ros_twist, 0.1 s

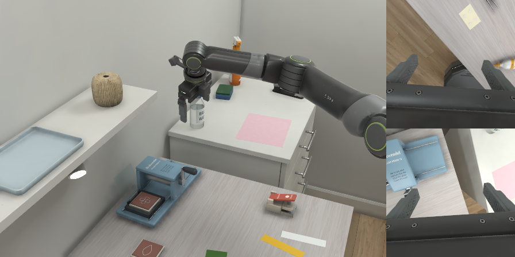R 345 -787 293, -11 -27 -96, -83 -50 24, 110. L 641 234 136, 0 0 -100, 0 -100 0, 110. Camera 811 398 955, -31 -81 -50, -93 36 0

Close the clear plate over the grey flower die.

right_twist: {linear: {x: 0.110, y: 0.051, z: -0.108}, angular: {x: -0.35, y: -0.52, z: -0.84}}
right_gripper: {position: 0.110}
left_twist: {linear: {x: 0.000, y: 0.000, z: 0.000}, angular: {x: 0.00, y: 0.00, z: 0.00}}
left_gripper: {position: 0.110}
